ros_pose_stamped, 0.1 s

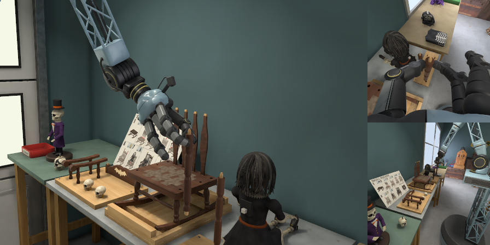R 617 -286 354, 37 -73 -58, -88 -48 3, 13, tips 0 -18 175, 30 95 176, 0 17 177, -30 95 176. Camera 107 -1022 589, 55 81 -21, 83 -55 4
pose: {position: {x: 0.6174, y: -0.2861, z: 0.3540}, orientation: {x: 0.766, y: -0.449, z: 0.388, w: 0.246}}
gripper: {position: 0.0126}
thumb: {thumb_x: 0.0000, thumb_y: -0.0184, thumb_z: 0.1747}
index: {index_x: 0.0303, index_y: 0.0949, index_z: 0.1764}
middle: {middle_x: 0.0000, middle_y: 0.0174, middle_z: 0.1773}
ring: {ring_x: -0.0303, ring_y: 0.0948, ring_z: 0.1759}

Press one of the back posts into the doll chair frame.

pose: {position: {x: 0.6275, y: -0.2556, z: 0.3889}, orientation: {x: 0.766, y: -0.449, z: 0.388, w: 0.248}}
gripper: {position: 0.0000}
thumb: {thumb_x: 0.0000, thumb_y: 0.0110, thumb_z: 0.1586}
index: {index_x: 0.0303, index_y: 0.0957, index_z: 0.1759}
middle: {middle_x: 0.0000, middle_y: -0.0295, middle_z: 0.1483}
ring: {ring_x: -0.0303, ring_y: 0.0944, ring_z: 0.1760}
